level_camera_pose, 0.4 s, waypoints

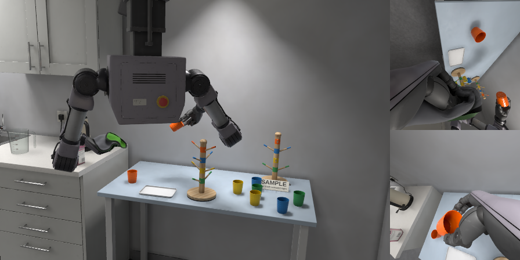R -71 402 1974, -81 56 -18, 10 44 89, 50, tips 16 14 124, 23 79 125, 5 78 125, -12 43 56, -28 41 50. L -416 476 1759, 92 -26 30, -30 -95 9, 2, tips 10 -31 125, 20 -48 125, 5 -48 126, -12 -43 56, -28 -40 51. Base. Camera 1568, 1 22 98, 100 -3 0
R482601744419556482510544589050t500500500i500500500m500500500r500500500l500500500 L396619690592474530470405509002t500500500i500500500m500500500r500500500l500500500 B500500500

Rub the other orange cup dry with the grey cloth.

R483600744419556482510544589035t503527495i499486498m500487497 L396619690592474530470405509000t507476492i499512495m500511494l500501500 B511383437
